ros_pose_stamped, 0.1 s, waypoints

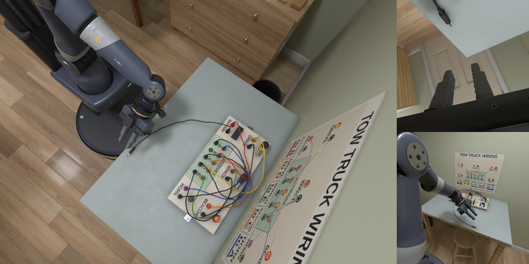R 429 -143 117, -3 -78 -63, 99 -12 10, 28. Base. Camera 708 -176 831, -13 29 -95, 80 59 7
pose: {position: {x: 0.4288, y: -0.1428, z: 0.1174}, orientation: {x: 0.688, y: 0.584, z: -0.291, w: 0.317}}
gripper: {position: 0.0283}
base: {forward: 0.0000, left: 0.0000, turn_left: 0.000}

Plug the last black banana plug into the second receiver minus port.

pose: {position: {x: 0.4288, y: -0.1428, z: 0.0624}, orientation: {x: 0.650, y: 0.609, z: -0.319, w: 0.324}}
base: {forward: 0.0000, left: -0.0001, turn_left: -0.001}
